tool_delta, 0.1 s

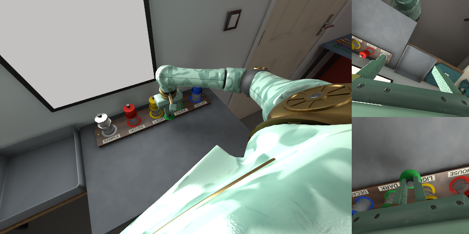R -31 532 435, -1 100 0, -89 -1 -45, 16. L -342 160 89, 0 100 0, -75 0 -66, 110. Base. Head -41 52. Camera 631, 0 79 61, 100 0 0

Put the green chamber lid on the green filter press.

R473475465501499500494 L500500500 B500500500 E501500
